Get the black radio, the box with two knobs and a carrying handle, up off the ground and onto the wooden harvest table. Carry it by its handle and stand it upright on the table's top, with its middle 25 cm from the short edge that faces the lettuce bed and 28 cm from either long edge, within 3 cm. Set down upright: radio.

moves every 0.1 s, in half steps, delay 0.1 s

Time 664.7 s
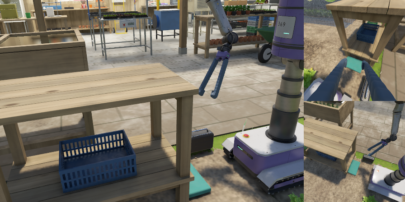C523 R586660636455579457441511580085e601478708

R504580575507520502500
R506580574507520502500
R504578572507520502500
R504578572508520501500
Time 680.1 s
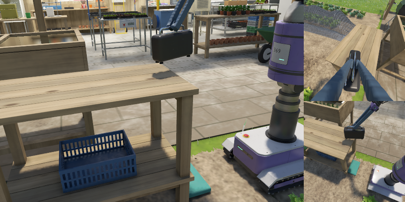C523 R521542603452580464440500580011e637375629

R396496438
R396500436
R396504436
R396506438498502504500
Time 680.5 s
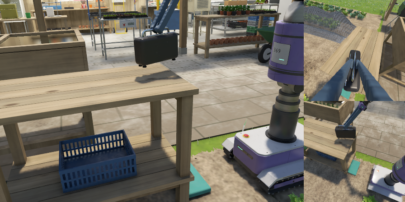C523 R498544588452580463439500580011e623384622

R404506442498504504500
R417502447
R435498457496504505500
R450498470496504505500
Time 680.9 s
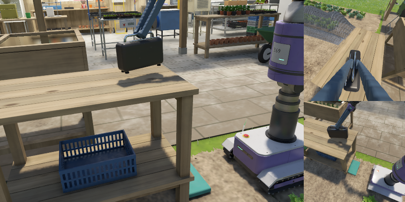C523 R478547575452580464441500580011e611394615

R471496485
hold
hold
hold
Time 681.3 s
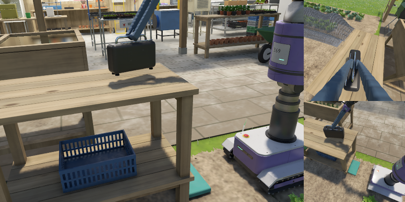C523 R472548572450579464442500581011e609397614

R504492502
hold
R504488502
hold
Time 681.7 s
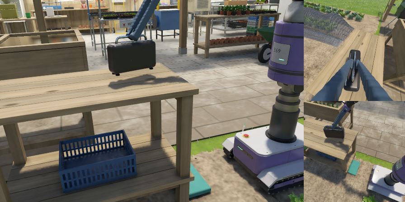C523 R472548572450579464442500581011e609397614

R505488504
hold
hold
R503510500501500502500
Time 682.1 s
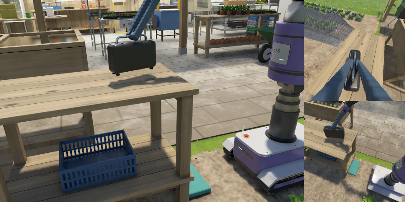C523 R472548572450579464442500581011e609396614

R503532500506500501500
R502538499
R504526499
R505514504500500500500
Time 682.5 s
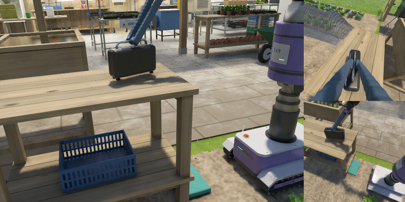C523 R472556571450580466442498581011e606400612

R504506502
R504498499
hold
hold
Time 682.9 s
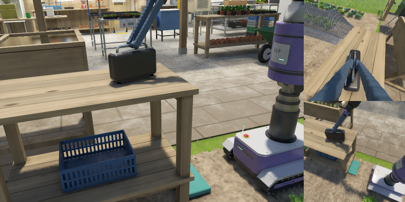C523 R472559572450580467442497581011e605401612

R503496500500500500535
hold
hold
hold
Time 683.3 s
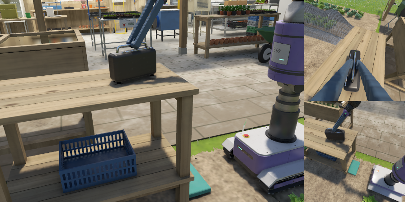C523 R472558572450580467442497581040e605401612

R504496502500500500510
R512474506
R522446513500500503510
R534418522498500504500
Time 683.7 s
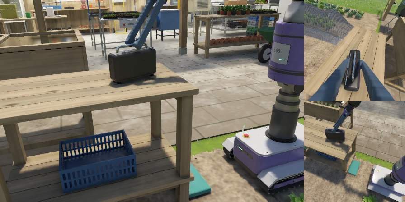C523 R474553573449579467442497581065e609397613

R541406527498500504511
R539410525
R534422519500500500500
R520454513500500500500
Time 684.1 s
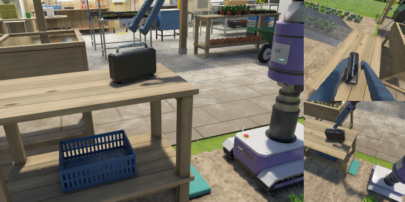C523 R481536578447578466442496582076e622385616

hold
R500500500
hold
hold
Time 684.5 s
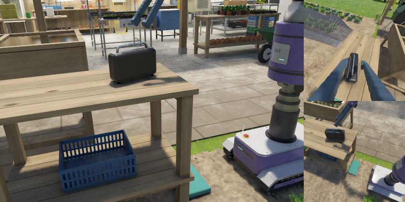C523 R483533579447578466442496582076e623384616

hold
hold
hold
hold
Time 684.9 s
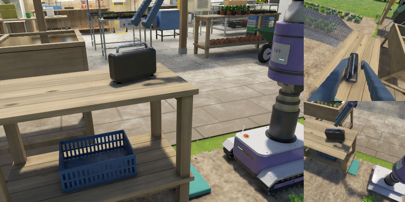C523 R483533579447578466442496582076e623384617

hold
hold
hold
hold
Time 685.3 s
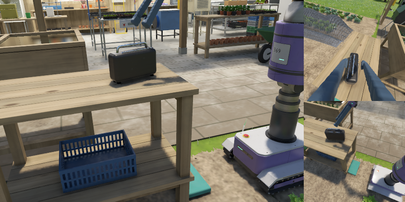C523 R483533579447578466442496582076e623384617

hold
hold
hold
hold
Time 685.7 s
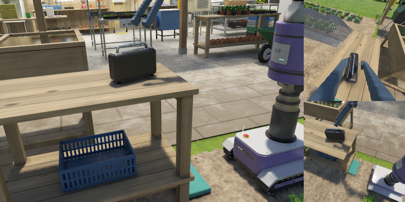C523 R483533579447578466442496582076e623384617

done
